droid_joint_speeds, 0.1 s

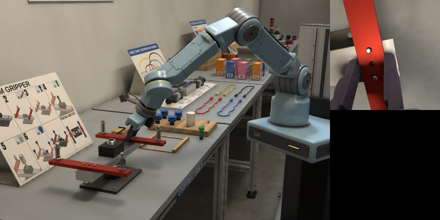R joints -14 54 -27 82 -12 36 -132, 711 -98 78, 25 -40 -88, -82 -57 2, 31. Torso joints 506. Base. Camera 1389 1082 511, -55 -80 -25, -83 56 1

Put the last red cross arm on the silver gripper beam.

[0.00, -0.01, 0.00, 0.03, 0.00, -0.02, 0.00, 0.36, 0.000, 0.000, 0.000, 0.00]
